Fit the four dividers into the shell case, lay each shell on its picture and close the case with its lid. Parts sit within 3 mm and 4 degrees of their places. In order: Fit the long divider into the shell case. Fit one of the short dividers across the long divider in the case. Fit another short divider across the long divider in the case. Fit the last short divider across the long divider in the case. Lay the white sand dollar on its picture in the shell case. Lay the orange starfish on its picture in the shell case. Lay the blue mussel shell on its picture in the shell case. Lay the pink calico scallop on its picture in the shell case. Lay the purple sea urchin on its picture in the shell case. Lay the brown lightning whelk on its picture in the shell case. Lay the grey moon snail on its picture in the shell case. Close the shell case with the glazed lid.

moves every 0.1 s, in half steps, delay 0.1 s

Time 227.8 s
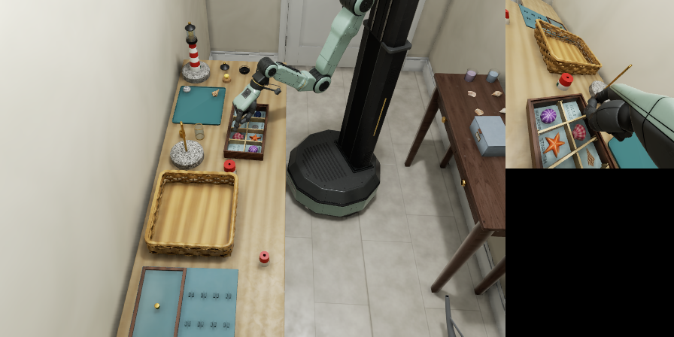C552 R491848593500600500415500448000t542593614i536627648m507548577r487545571e577838647

R495498504500502500500
hold
hold
Ri501506497
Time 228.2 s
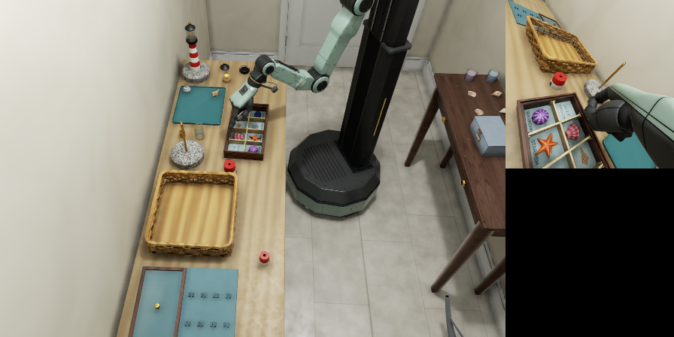C552 R490847593500600500414500449000t542593614i536628648m507548577r487545571e576838647

Rt500492509i498504498m500500501
Rt496468527i492502499m501501504r500500501
Rt489428537i488499500m501502508r500501504
Rt483417525i491499500m501502508r500501505
Rt483429506i492500499m500502506r500502505
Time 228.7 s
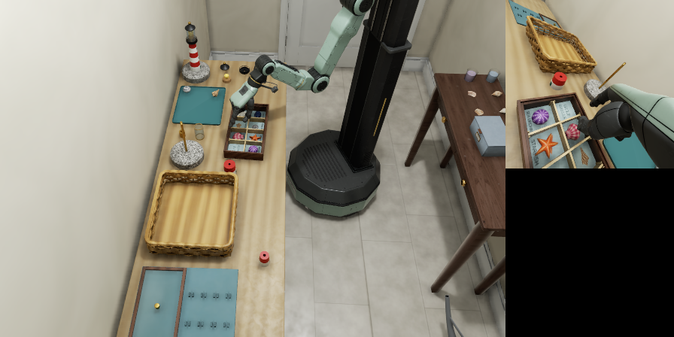C552 R490847593500600500414500449052t528516652i524624649m508550586r487546575e577838647

Rt488459496i495501499m500502505r500502505
Rt494481496m500502503
hold
hold
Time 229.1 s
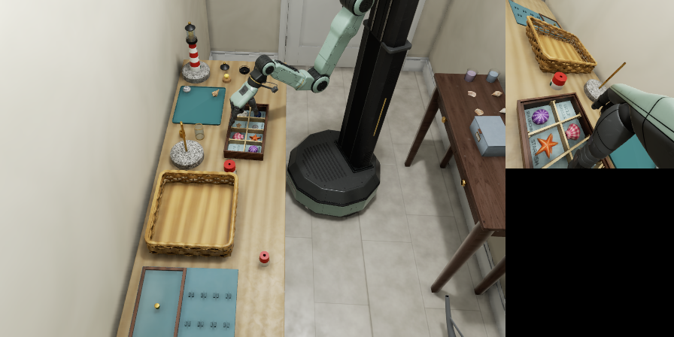C552 R490847593500600500414500449081t520488648i520622649m508552589r487548580e577838647

R500498500
R500488500e498486499
R500476500e500472500
R500464500e500462500
R500456500e497458498
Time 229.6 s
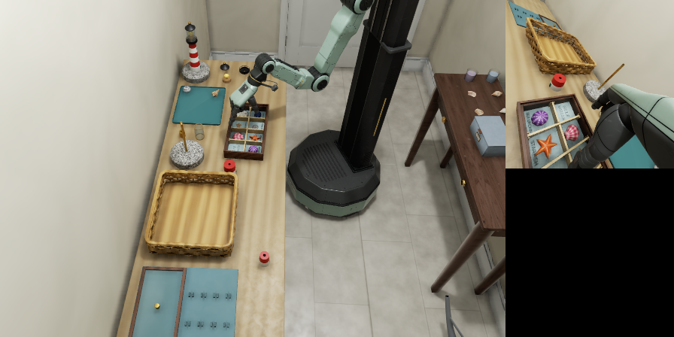C552 R490842593500600500414500449081t520487648i520622649m508552589r487548580e576833646

R500448500e493456495
R500452500e495458497
R500460500e498460499
R500466500e500460500
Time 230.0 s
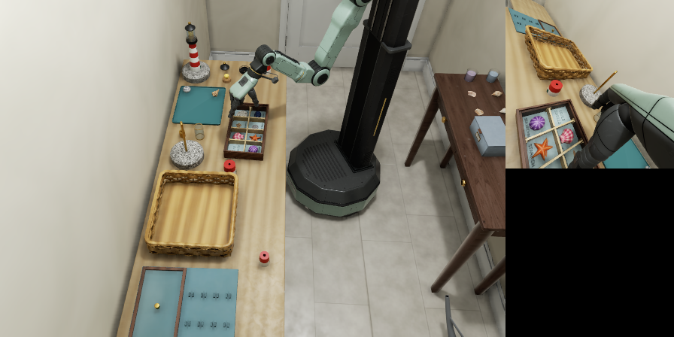C552 R490833593500600500414500449081t520487648i520622649m508552589r487548580e576824646

R500464500e500460500
R500460500e498460499
R500462500e500460500
R500460500e500460500
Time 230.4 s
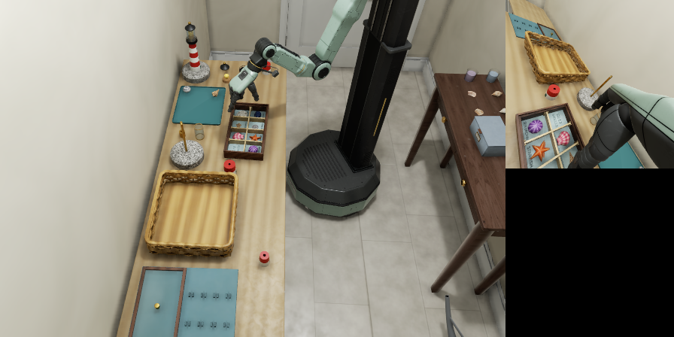C552 R490823593500600500414500449081t520487648i520622649m508552589r487548580e576815646

R502460501e498460499
R500464500e500462500
R500464500e500462500
R500462500e500460500
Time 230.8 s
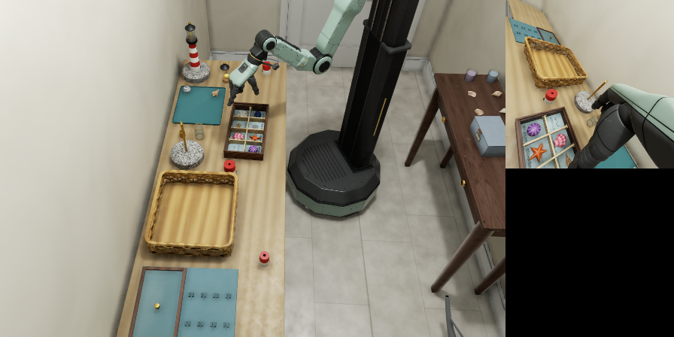C552 R490815593500600500414500449081t520487648i520622649m508552589r487548580e576806646

R500460500e500460500
R500462500e500460500
R500468500e502462501
R500480500e506468502
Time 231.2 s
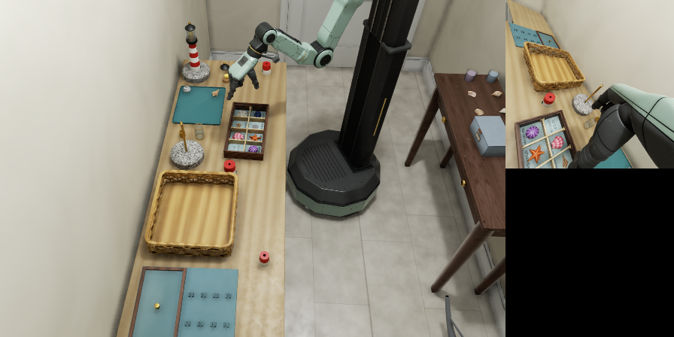C552 R490806593500600500414500449081t520487648i520622649m508552589r487548580e576798646

R500492500e504484501
hold
hold
hold
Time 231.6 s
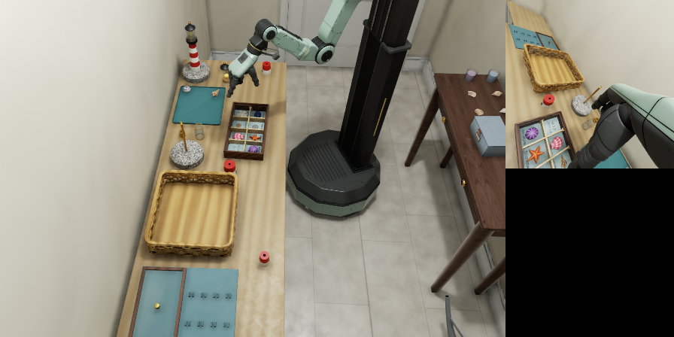C552 R490805593500600500414500449081t520487648i520622649m508552589r487548580e576796646

hold
E498500
E481500
E451499
E419498
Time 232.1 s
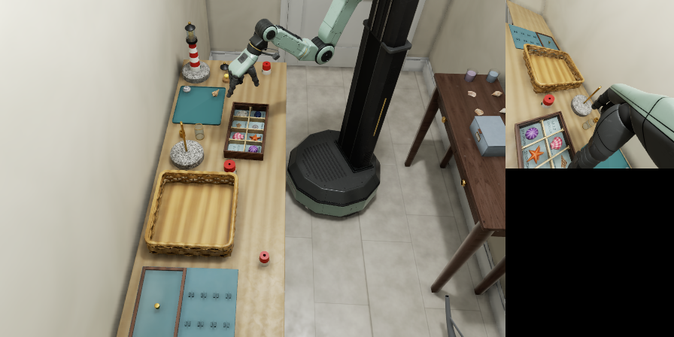C552 R490805593500600500414500449081t520487648i520622649m508552589r487548580e576796646

E396497
E391497
E405498
E437499
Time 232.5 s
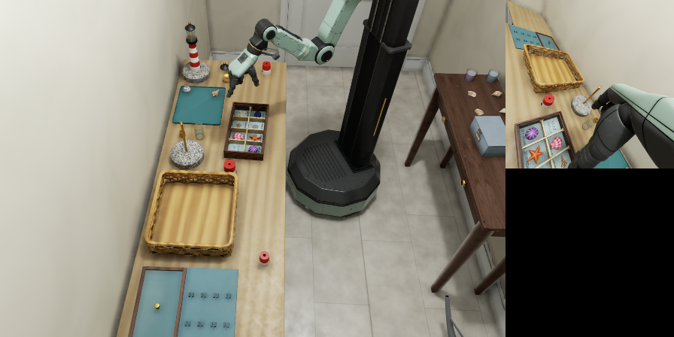C552 R490805593500600500414500449081t520487648i520622649m508552589r487548580e576796646

hold
hold
hold
hold
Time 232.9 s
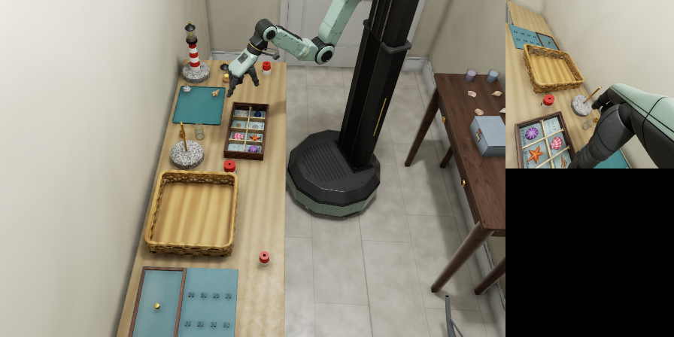C552 R490805593500600500414500449081t520487648i520622649m508552589r487548580e576796646

hold
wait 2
R498502512496504504500t499506501i499498500
R495506526490510512500t499509501i499494501
R491510542484514518500t500511501i500492500
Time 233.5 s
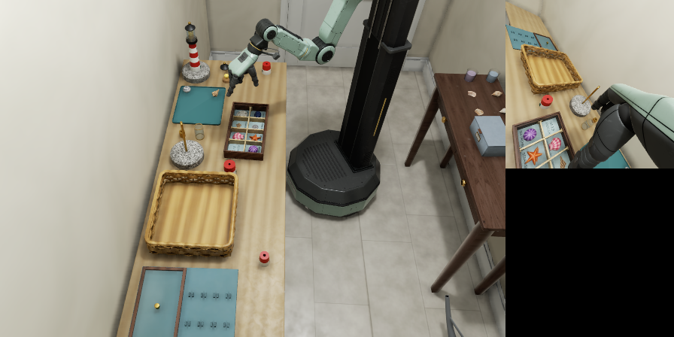C552 R489806595496600496413494452072t519493649i520616651m508552589r487548580e580797649

R487512552480518522500t500510500i500494499
R485514556478520524500t500510500i500495498
R485514556478520524500t500511500i500495499
R483518558478520522500t500511500i500493500
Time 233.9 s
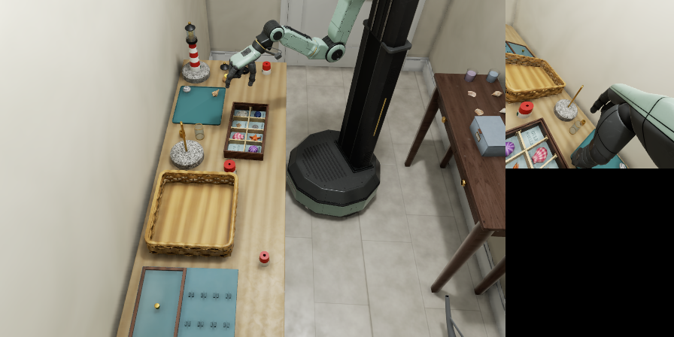C552 R485808608475595481410470470053t519508649i520607650m508553589r487548580e595802659

R481526564478522520500t500511500i500491500
R475536574478528516500t500510500i500489500
R472544585478530510500t500509500i500489500
R468550589480530506500t500509500i500489500
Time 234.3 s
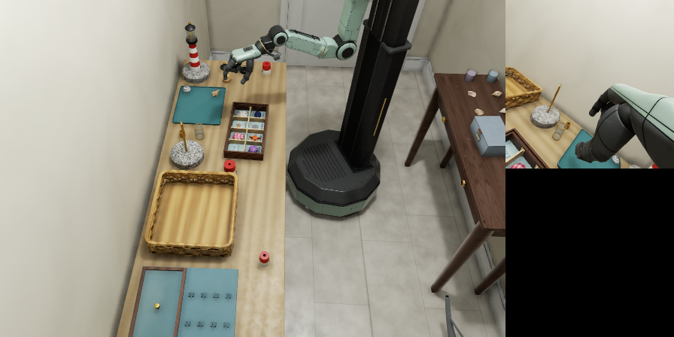C552 R479815623462588473410458491036t519519649i520595650m508553589r487548580e608803664

R466554589482530500500t500509500i500489500
R466558587484530494500t500509500i500489500
R466560587486530490500t500499500i500499500
R466562585486528486500t501508498i501491498m500500499r500500499
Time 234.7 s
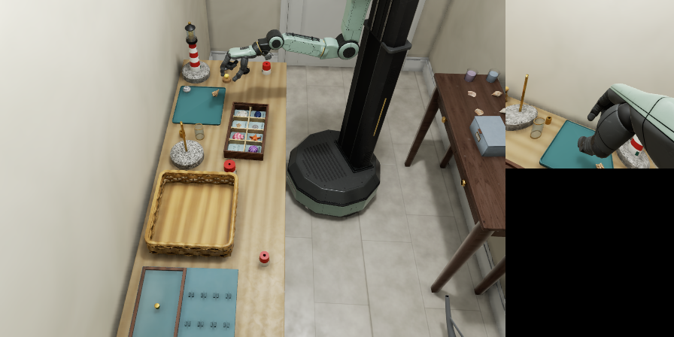C552 R472827642458586470409462517021t519528649i520584650m508552589r487548580e608803664

R466564583488526484500t500501500i500498500m500500501r500500501
R466566581488524480500t500503500i500497500r500500501
R466570579488522476500i500501500m500500501
R465574577489522472500t501514497i502486497m500500497r500501497
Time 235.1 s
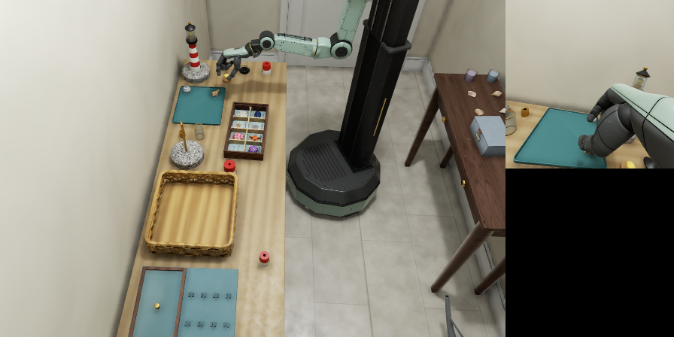C552 R465842660465588467410478537017t520530649i520581650m508552590r487548580e599803665

R467576575489520472500t500501500i500500501m500500499r500500499
R473580565491516474500t500502500i500500501
R479584550494514478500t499495501i499505501m500500502
R489572528498508488500r500500501
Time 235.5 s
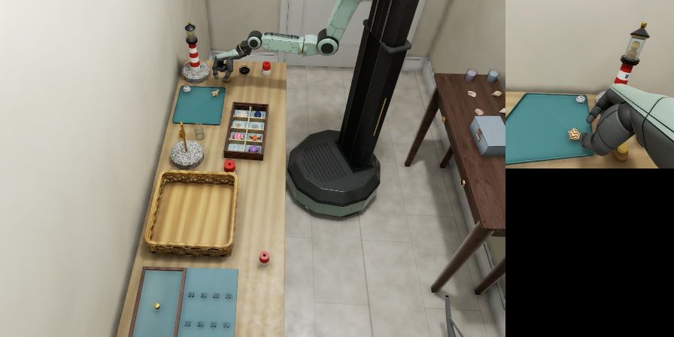C552 R459862675479590463413500550012t520534648i521579650m508552590r487548579e584800669

R496554510
R500530502502502500500
hold
R500500498
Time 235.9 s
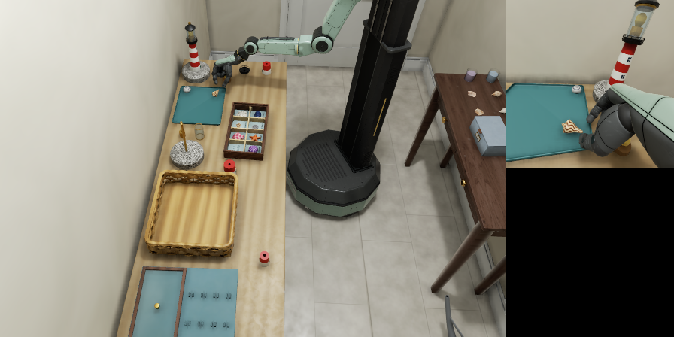C552 R459867675479591463414500550014t519533648i521579650m508552590r487548580e582799670

hold
R500502500
hold
hold
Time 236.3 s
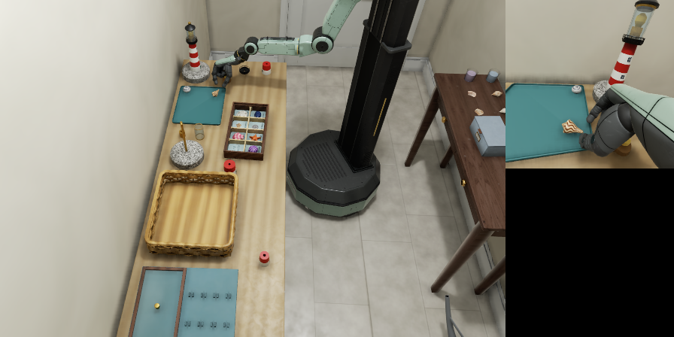C552 R459867675479591464414500550014t519533648i521579650m508552590r487548580e582799670

hold
R492508490500498500500
R484520480
R484528478500498500500
R488530482
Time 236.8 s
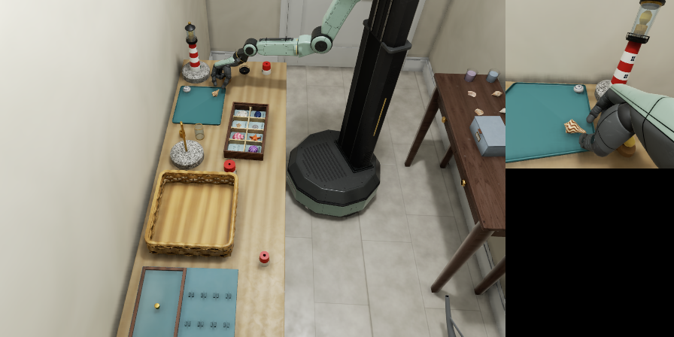C552 R456871672479591463413500549014t519533648i521579650m508552590r487548580e578798669

R492526488
R496518492
hold
hold
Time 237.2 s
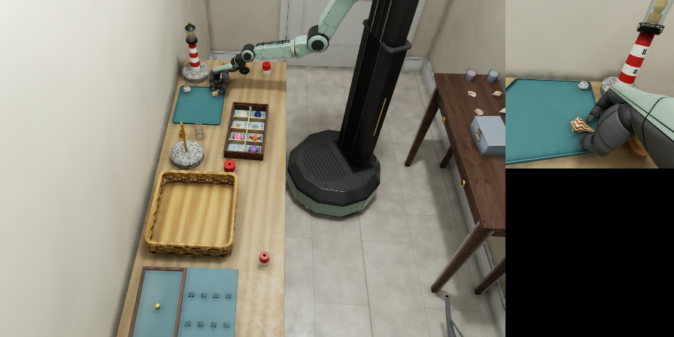C552 R455875670479591463413500549013t519533648i521579650m508552590r487548580e576797669

R500502500
Rt500499501
Rt500500501
Rt500504500i500497500
Rt500505500
Rt500505500i500497501
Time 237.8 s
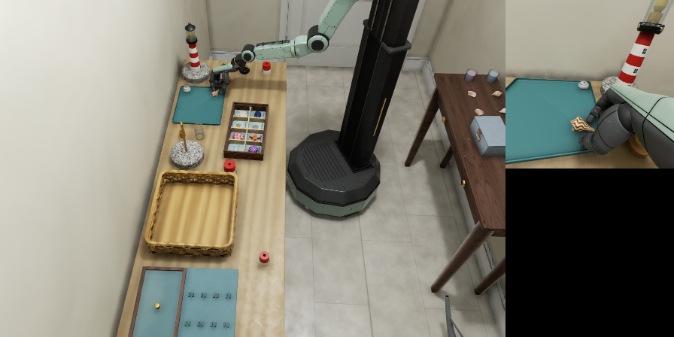C552 R455875670479591463413500549010t520535649i521577650m508552590r487548580e576797669

Rt499505500i500497500
Rt499505500i500495500
Rt499505500i501494500
Rt499505500
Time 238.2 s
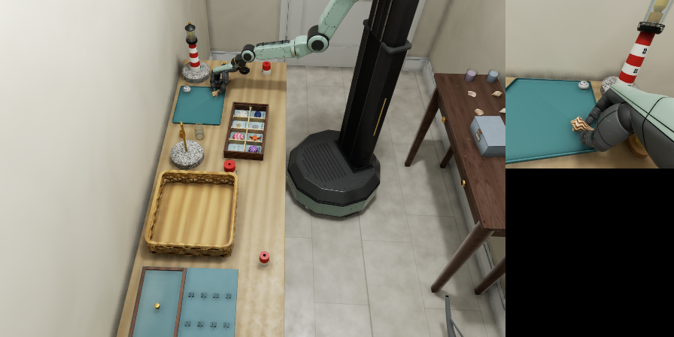C552 R455875670479591463413500549004t520539649i521573651m508552590r487548580e576797669

Rt499504499i500497499m500500499r500500499
Rm500500496r500500497
Rt500504498r500500496
R500496500t500507498i501495499m500500496r500500496
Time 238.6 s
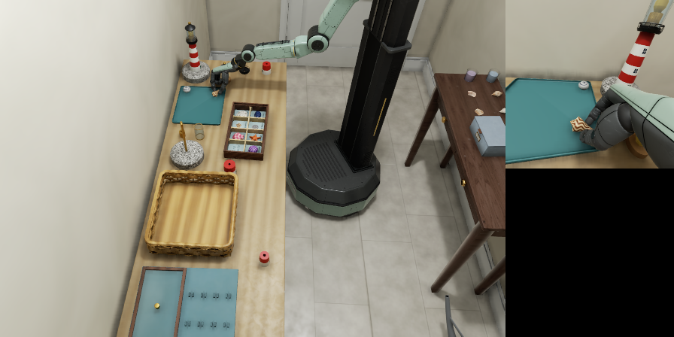C552 R455875670479591463413500549004t520540649i521573650m508552586r487548576e576797669

R500486500m500500496r500501497
R498470500
R500460500
R500458500
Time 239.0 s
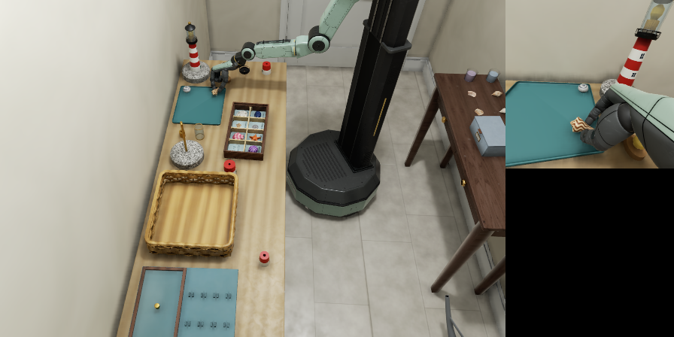C552 R455868670479591463413500549003t520541649i521573651m508553583r487549574e578798669

R500464500
R500480500
hold
R500500500
